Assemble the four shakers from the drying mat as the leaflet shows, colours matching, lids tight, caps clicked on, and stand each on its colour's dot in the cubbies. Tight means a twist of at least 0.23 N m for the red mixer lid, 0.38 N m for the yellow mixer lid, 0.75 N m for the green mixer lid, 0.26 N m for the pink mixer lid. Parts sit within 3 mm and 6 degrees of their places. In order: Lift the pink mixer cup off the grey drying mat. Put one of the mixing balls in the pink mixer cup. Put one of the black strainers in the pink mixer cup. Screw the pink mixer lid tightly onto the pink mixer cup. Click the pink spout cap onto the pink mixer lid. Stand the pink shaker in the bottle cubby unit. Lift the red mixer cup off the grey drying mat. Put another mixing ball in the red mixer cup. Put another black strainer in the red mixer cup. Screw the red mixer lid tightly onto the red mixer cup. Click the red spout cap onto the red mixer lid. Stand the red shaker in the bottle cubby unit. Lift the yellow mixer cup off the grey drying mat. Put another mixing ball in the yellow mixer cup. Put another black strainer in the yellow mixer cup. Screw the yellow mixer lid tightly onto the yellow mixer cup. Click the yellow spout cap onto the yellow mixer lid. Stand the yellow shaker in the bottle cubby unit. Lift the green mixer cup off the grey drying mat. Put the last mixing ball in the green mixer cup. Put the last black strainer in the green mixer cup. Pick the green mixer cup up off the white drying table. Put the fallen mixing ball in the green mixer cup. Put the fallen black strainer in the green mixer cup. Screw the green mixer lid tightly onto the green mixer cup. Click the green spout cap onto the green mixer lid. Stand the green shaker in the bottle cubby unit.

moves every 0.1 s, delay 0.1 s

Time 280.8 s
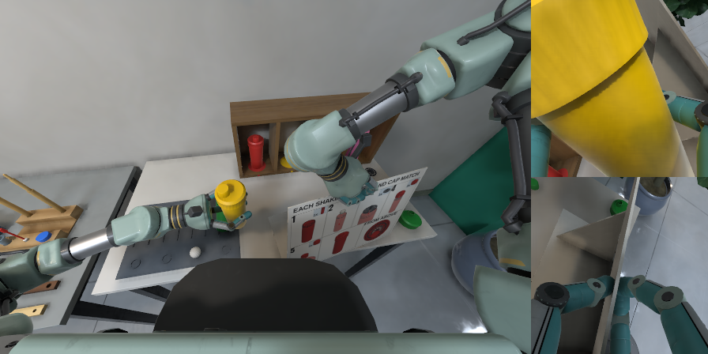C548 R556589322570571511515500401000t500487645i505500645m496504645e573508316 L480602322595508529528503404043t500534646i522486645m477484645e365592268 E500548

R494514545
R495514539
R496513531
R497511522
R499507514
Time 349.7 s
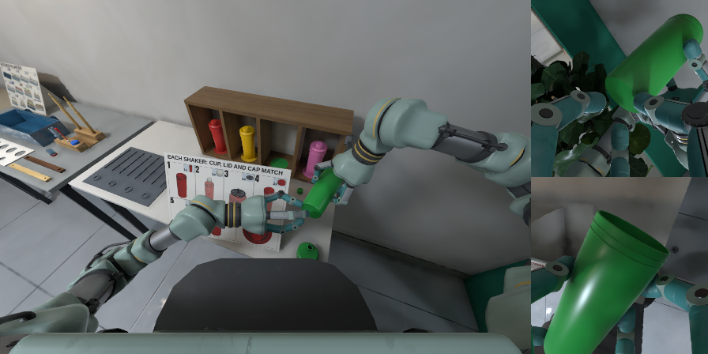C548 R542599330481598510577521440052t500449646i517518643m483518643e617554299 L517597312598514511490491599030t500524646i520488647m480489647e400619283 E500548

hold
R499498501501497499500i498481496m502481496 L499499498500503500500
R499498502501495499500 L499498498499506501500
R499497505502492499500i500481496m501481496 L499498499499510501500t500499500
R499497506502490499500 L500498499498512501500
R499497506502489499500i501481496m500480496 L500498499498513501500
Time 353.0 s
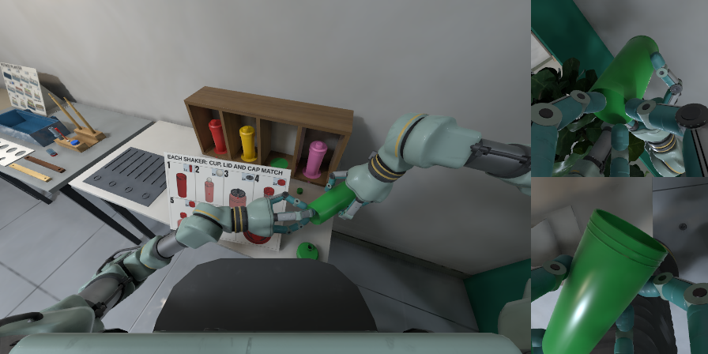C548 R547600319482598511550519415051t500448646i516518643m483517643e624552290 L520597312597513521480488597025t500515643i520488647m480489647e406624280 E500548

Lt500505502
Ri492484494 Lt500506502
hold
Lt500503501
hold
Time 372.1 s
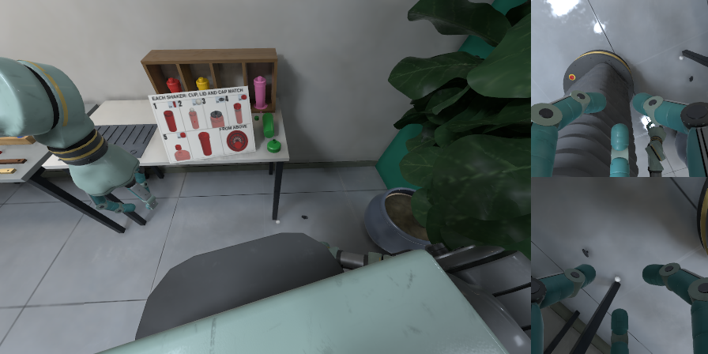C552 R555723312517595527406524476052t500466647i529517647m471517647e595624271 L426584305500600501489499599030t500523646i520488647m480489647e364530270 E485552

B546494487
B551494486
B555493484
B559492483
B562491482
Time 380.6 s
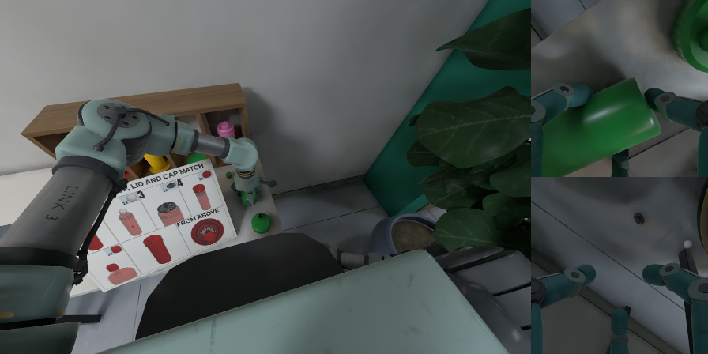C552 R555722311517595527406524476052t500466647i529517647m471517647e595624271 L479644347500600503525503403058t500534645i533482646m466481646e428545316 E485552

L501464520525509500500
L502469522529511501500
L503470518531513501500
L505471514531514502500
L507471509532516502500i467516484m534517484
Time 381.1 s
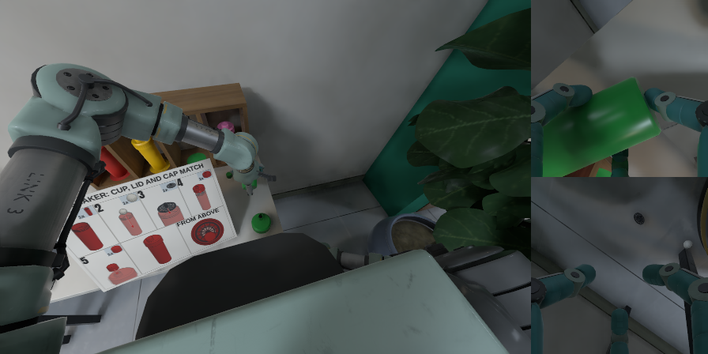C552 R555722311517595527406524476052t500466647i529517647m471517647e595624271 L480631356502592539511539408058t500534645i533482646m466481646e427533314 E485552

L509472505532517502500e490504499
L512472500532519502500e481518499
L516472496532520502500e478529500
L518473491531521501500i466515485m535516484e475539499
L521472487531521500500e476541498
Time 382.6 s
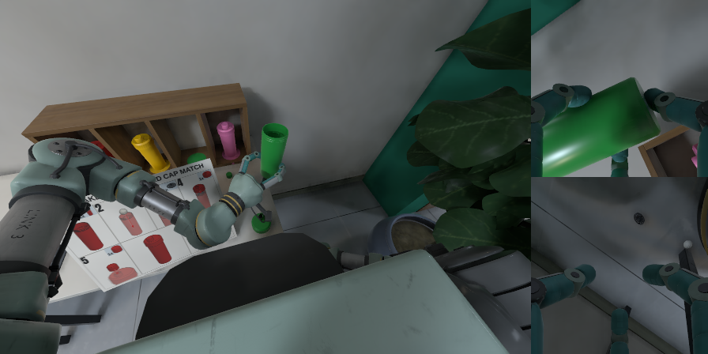C552 R555722311517595527406524476052t500466647i529517647m471517647e595624271 L498594339558507581495600495057t500534645i533481646m466481646e404561308 E485552

L497490496504502496500
hold
hold
Lt500481493i465514484m536515483
hold
B498500505
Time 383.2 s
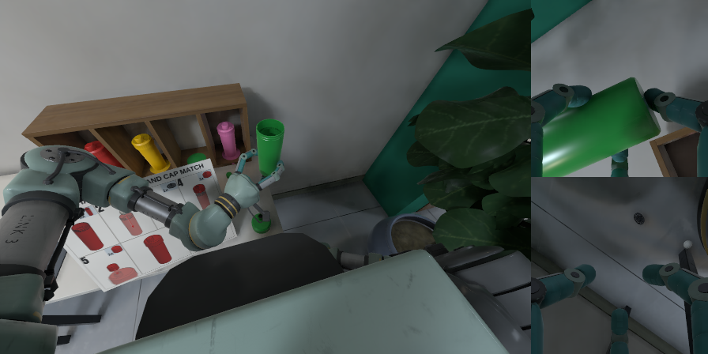C552 R555723311517595527406524476052t500466647i529517647m471517647e595624271 L497591337560500580500600500058t500534645i533481646m466481646e400564306 E485552

B494499514
B489497525
B485496535
B481495545
L500498497 B477494555
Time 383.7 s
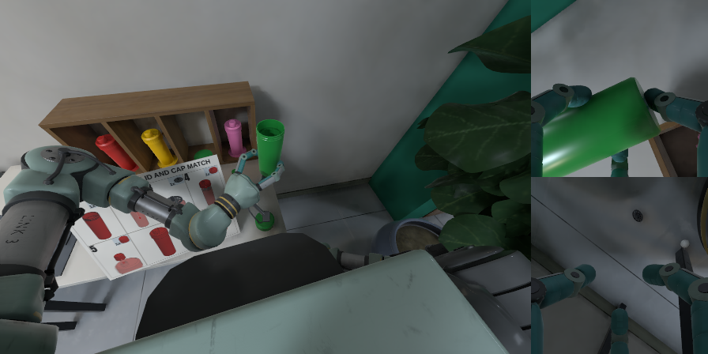C552 R556723311517595527406524476052t500466647i529517647m471517647e596624270 L498591337560500580501600500058t500534645i533481646m466481646e400564305 E485552

B473492564
B470491571
Lm537514484 B468490577
B466490581
B465489585
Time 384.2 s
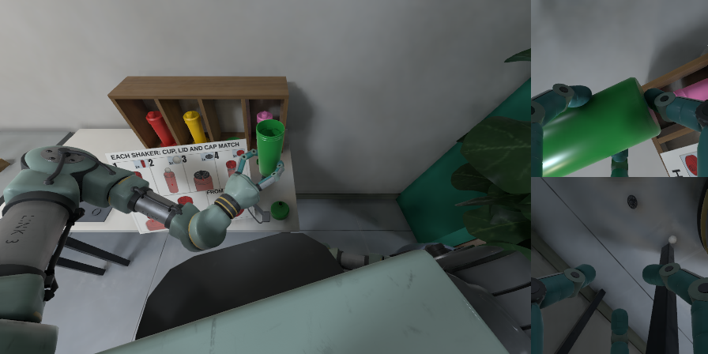C552 R556723311517595527406524476052t500466647i529517647m471517647e596624271 L498591337560500580501600500058t500534645i533481646m466481646e400564305 E485552

B463489588
Lt500482494m536514484 B463489589
B463489588
B464489586
B465489583
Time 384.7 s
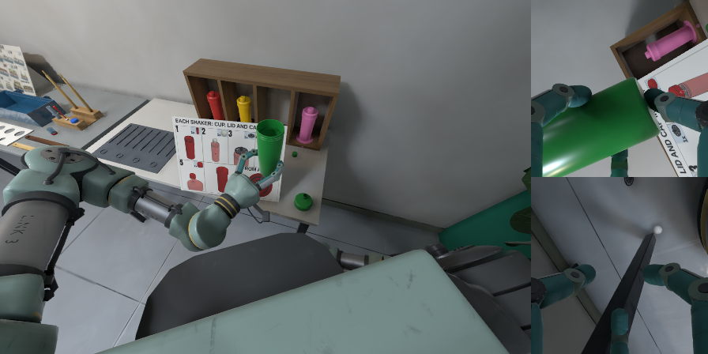C552 R556723311517595527406524476052t500466647i529517647m471517647e596624272 L497591337560500580501600500058t500534645i533481646m466480646e400564306 E485552

B467490579
B470491573
Lt500483494i464513484 B473492566
B476493558
B479494549
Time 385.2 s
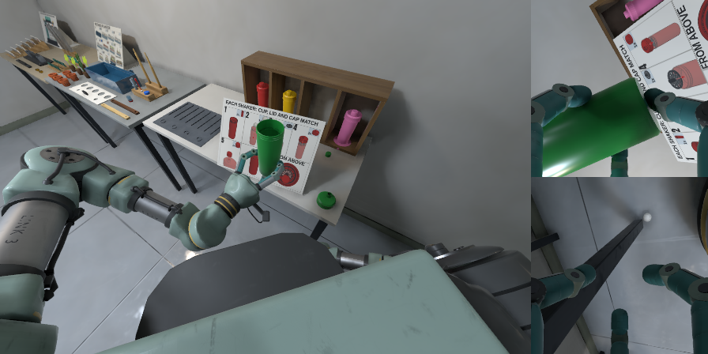C552 R555723312517595527406524476052t500466647i529517647m471517647e595624272 L497591338560500580500600500058t500534645i533481646m466480646e400564306 E485552

B483496539
B488497529
B493498518
hold
Li464512484m537513484
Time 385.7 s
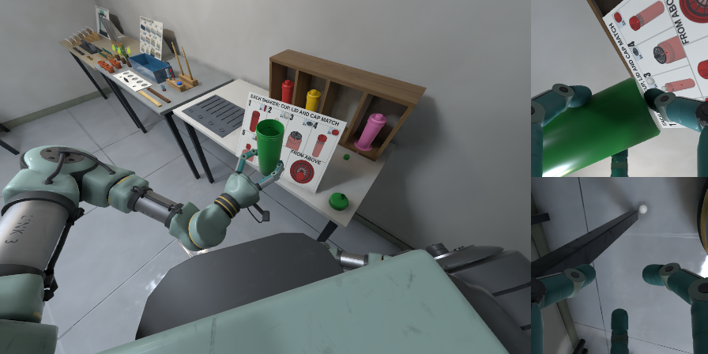C552 R555723312517595527406524476052t500466647i529517647m471517647e595624272 L497591338560500580500600500058t500534645i533481646m466480646e399564307 E485552

hold
hold
hold
hold
R500501499 L499500499
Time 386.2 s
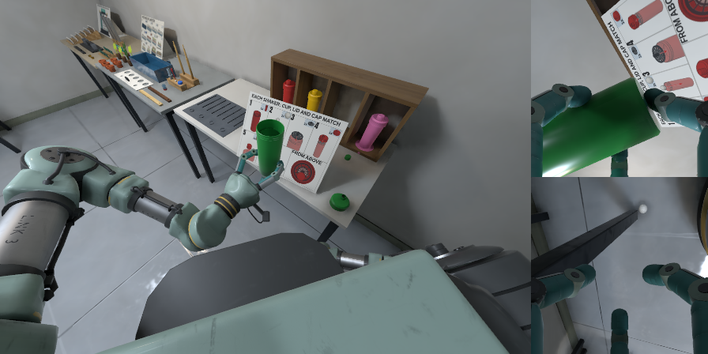C552 R555723311517595527406524476052t500466647i529517647m471517647e595624271 L497591337560500580500600500058t500534645i533481646m466480646e400564306 E485552

R499504500e499506501 L499504499t500484495i465512485m536512484e499504500
R499508500e499510501 L499509500e499509500
R499512500e500515501 L499513499e500514500
R500516499e500519501 L499517499e500518500
R500521499e500523501 L499520498e500521500
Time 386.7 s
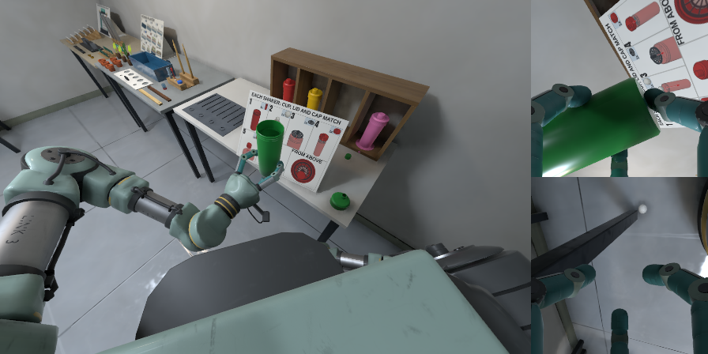C552 R555723311517595527406524476052t500466647i529517647m471517647e595625271 L497591337560500580500600500058t500534645i533481646m466480646e400565306 E485552

R500526499e499527501 L500525498i464512484m537512483e500526500
R499529499e498530501 L500529498e500529500
R499532500e497531501 L500532499e500533499
R499532500e497531501 L499532499e499532499
R500531500e498530501 L499530499e499531499
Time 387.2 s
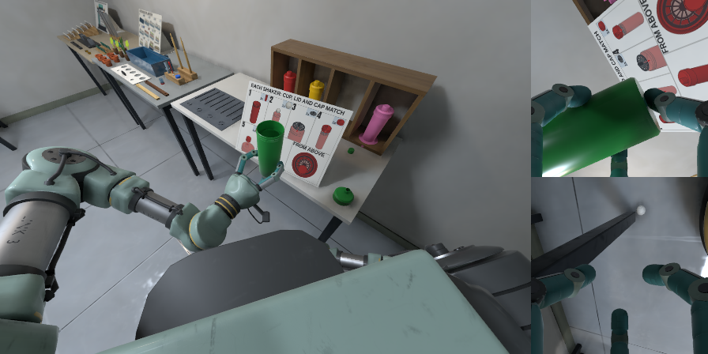C552 R555724311517595527406524476052t500466647i529517647m471517647e595624271 L497592337560500580500600500058t500534645i533481646m466480646e400564306 E485552

R500528499e499529501 L499528499e499528500
R500526499e500528501 L499527499t500485496i464511485m537512484e500527500
R500526499e500528500 L499526499e500527500
R500526500e500528500 L500526498e500527500
R500528500e499529500 L500527498e500528500
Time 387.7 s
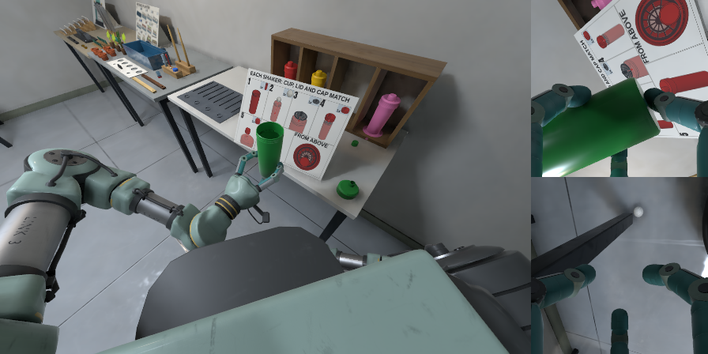C552 R555724311517595527406524476052t500466647i529517647m471517647e594626271 L497593337560500580501600500058t500534646i533481646m466480646e400566305 E485552

R500527500e500529501 L500527498e500527500
R500527499e500529501 L499527499e500528500
R500528499e499529501 L499528499e499529500
R500527499e499529501 L499527499e499528500
R500527499e499529501 L499527499e500528500
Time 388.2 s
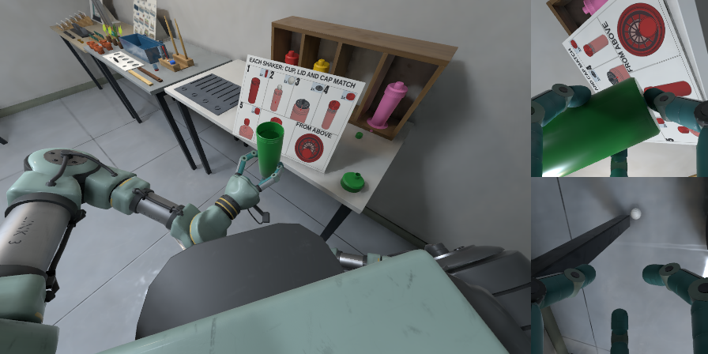C552 R555724311517595527406524476052t500466647i529517647m471517647e594625272 L497593337560500580500600500058t500534646i533481646m466480646e400565306 E485552

R499527500e499529501 L499528499e500528500
R499527500e499529501 L500527499e500528500
R500527500e499529501 L500527499e500528500
R500526500e500528500 L500526499t500486495i463510484e500527500
R500526499e500528500 L500526499e500527500
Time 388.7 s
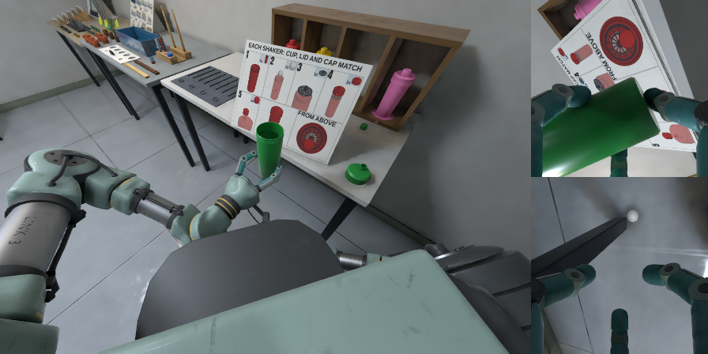C552 R555725311517595527406524476052t500466647i529517647m471517647e594625272 L497593337560500580500600500058t500534646i533481646m466480646e400565306 E485552

R500526499e500528500 L499526499e500527500
R500528499e499529501 L499527499e500528500
R500527499e499529501 L499527499e500528500
R500527500e500529501 L499527499e500528500
R499527500e500529501 L500528499e500529500
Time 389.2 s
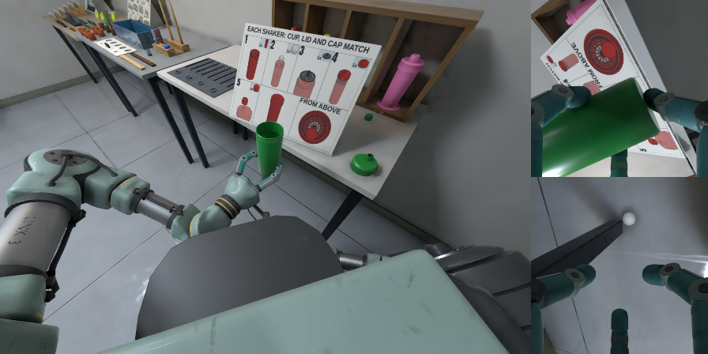C552 R555725311517595527406524476052t500466647i529517647m471517647e594625272 L497593338560500580500600500058t500533646i533480646m466480646e400565306 E485552

R500528500e499530501 L500529499e500529500
R500528500e499529501 L500527498e500529500
R500528500e499529500 L500527498t500487496m538511484e500528500
R500527500e499529500 L499527498e500528500
R500527499e499529500 L499528499e499528500
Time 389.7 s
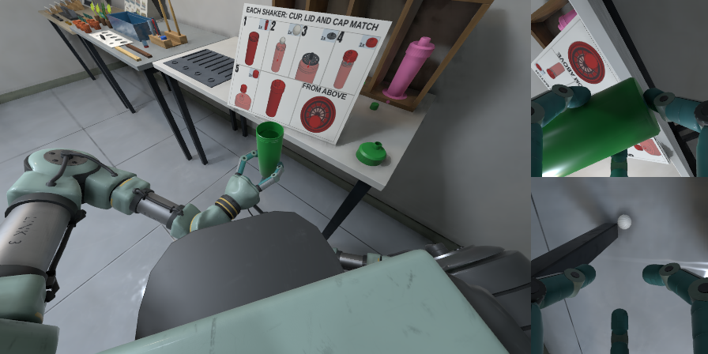C552 R555724311517595527406524476052t500466647i529517647m471517647e594625272 L497593337560500580500600500058t500533646i533480646m466480646e400565306 E485552

R500527499e500529501 L499527499e499528500
R499527499e500529501 L500527500e500528500
R500527500e500529501 L500527499e500528500
R500527500e500529501 L500527499e500528500
R500528500e499529500 L499528499e500529500
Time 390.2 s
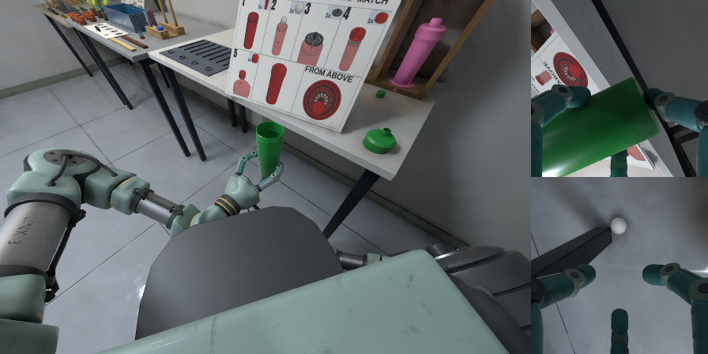C552 R555724311517595527406524476052t500466647i529517647m471517647e594626272 L497593338560500580500600500058t500533646i533480646m466480646e400566306 E485552

R500527499e499529500 L499527499e499528500
R500527500e499529500 L499527499e499528500
R500525500e500528500 L500525499e500526500
R500523500e502527501 L500522499e500524501
R500519499e503524501 L500518499e500520501
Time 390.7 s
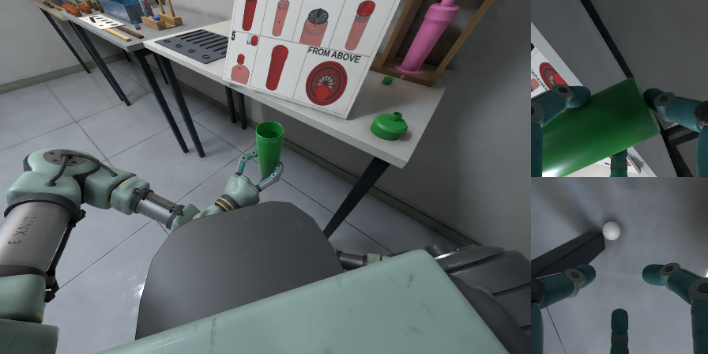C552 R555724312517595527406524476052t500466647i529517647m471517647e594626272 L497593337560500580500600500058t500533646i533480646m466480646e400566306 E485552

R500515499e503519501 L500514499e500516501
R500510500e501513501 L500510499
Re500508500 Lt500488496i463510484m538510483
hold
hold
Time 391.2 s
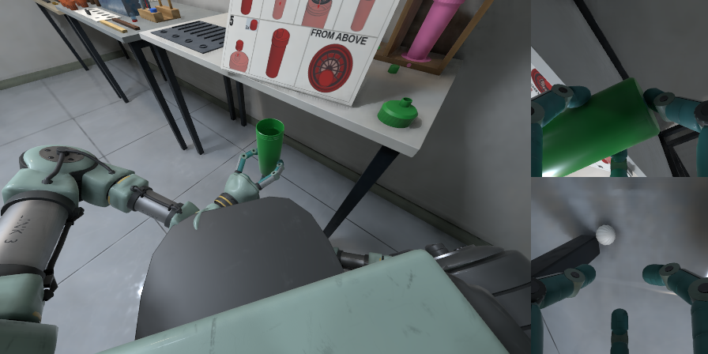C552 R555722312517595527406524476052t500466647i529517647m471517647e595624272 L497591338560500580500600500058t500533646i533480646m466479646e400563306 E485552

hold
R501501500 L499500500500501500500
R506505503500500501500 L497501502501506501500e490491496
R512510506500501502500 L495502504503512503500e481486491
R519515510500501504500 L492502506504518504500e472480486
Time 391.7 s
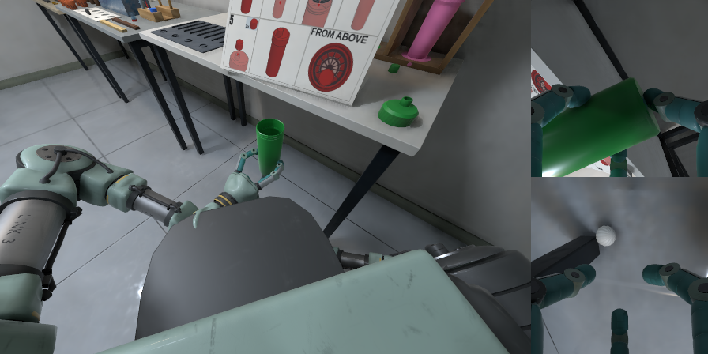C552 R556723312517595527406523476052t500466647i529517647m471517647e595624272 L497591338562500578500600500058t500533646i533480646m466479646e399563306 E485552

R523519512500502504500 L489503506505521505500e467481482
R525519513500502505500 L487503505506523505500e466486479
R524518513500502504500 L486504503506523505500e467495477
R521514511500501504500 L487504502505520504500e471503478
R516512509 L488504502504517504500e478508481
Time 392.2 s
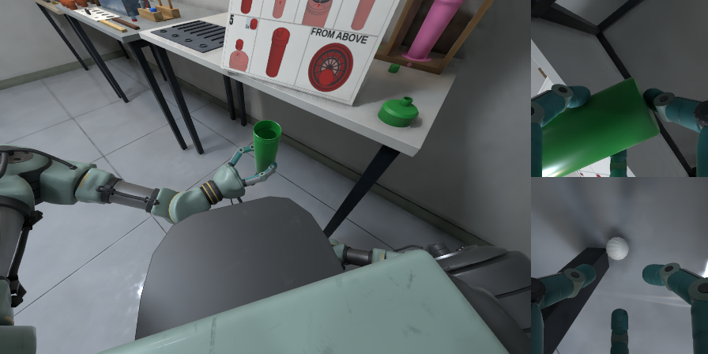C552 R565731317512596526404518478052t500466647i529517647m471517647e597622274 L494592340582499558496600509058t500533646i533480646m466479646e387557299 E485552

R511508505 L492503501503511503500e485507487
R506504502500500501500 Le492504493
R502500501
hold
hold
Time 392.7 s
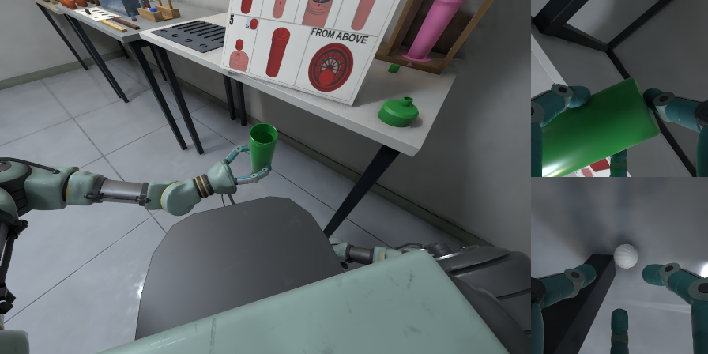C552 R568734318510596526404516479052t500466647i529517647m471517647e597622276 L492593340588500547494599512058t500533646i533480646m466479646e381559294 E485552

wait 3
R499499500
hold
hold
R500510502
R501521503
R502533504
R502537505
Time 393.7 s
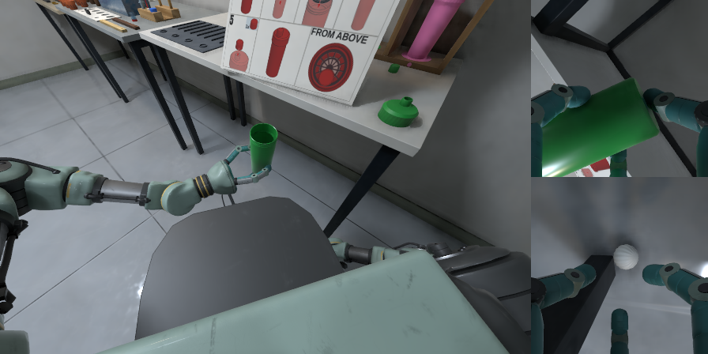C552 R568737319510596526404516479052t500466647i529517647m471517647e592625277 L492593340588500547494599512058t500533646i533480646m466479646e381559294 E485552

R502536504499500500500
R502531504
R502522503
R501514502
hold
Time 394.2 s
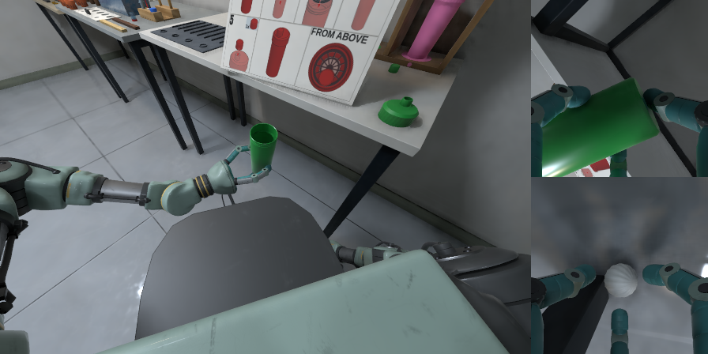C552 R569750321510596525404515478052t500466647i529517647m471517647e580630280 L492593340588500547494599512058t500533646i533480646m466479646e381559294 E485552

R500502501
hold
hold
hold
Rt500504500i496498500m504497500
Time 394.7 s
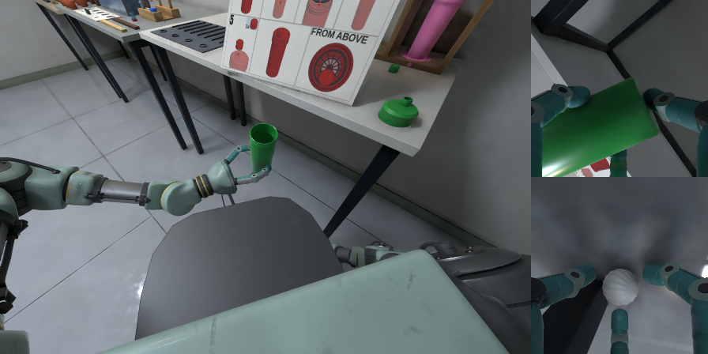C552 R569752321510596525404516479052t500466647i529517647m471517647e577631281 L492593340588500547494599512058t500533646i533480646m466479646e381559294 E485552

Rt500512500i489494500m511494500
Rt500512500i489494500m511494500
Rt500512500i490494500m511494500
Rt500504498i494496497m506496497
Rt500509495i488492493m512493493
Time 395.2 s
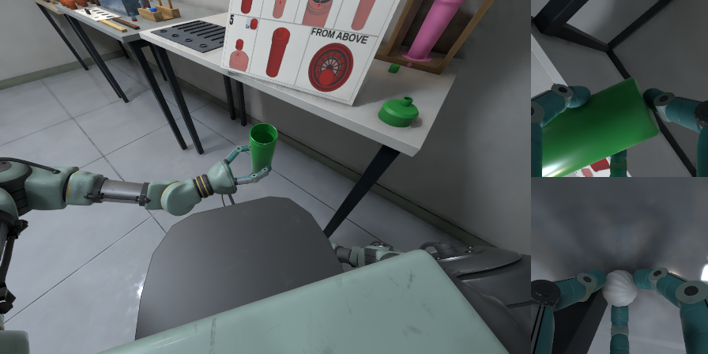C552 R569752321510596525404516479030t500477648i520512648m480512648e577631281 L492593340588500547494599512058t500533646i533480646m466479646e381559294 E485552

Rt500514492i481489488m519489488
Rt500515493
R500496499m517490491 L500501500
R499484497i482490491 L501515501499499502500e501519497
R498469495500501501500 L502532502498499503500e503529497
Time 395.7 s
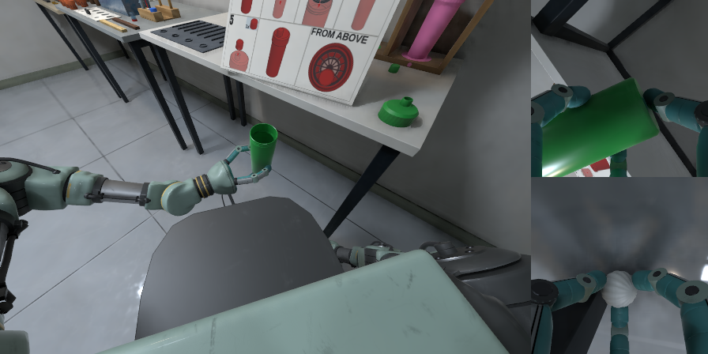C552 R569752321510596525404515479028t500477646i519511646m481511646e577631280 L492594340588500547494599512058t500533646i533480646m466479646e381559294 E485552

R493452493500500504500 L503550504497498505500e507542496
R486440491499500508500 L504560504497498505500e511547496
R480433489498499511500 L504565504497497506500e514545497
R476431488497499512500 L504567502497497506500e517541499
R474431487497498513500 L503568500497497507500e519537500
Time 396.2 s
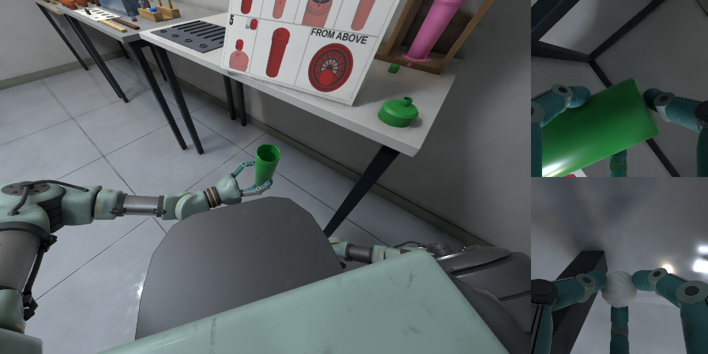C552 R564730317501597523403506478028t500478646i519511646m481511646e600619277 L493617342587508549486599508058t500533646i533480646m466479646e385576293 E485552

R472432487497499513500 L503568498496498507500e520536499
R472432487497499513500 L503568495496498507500e520535497
R471432487497500513500 L503568492496497507500e521535496
R470432489498500513500 L503568489496497507500e522536494
R470433491498500512500 L503567486496497507500e522536492
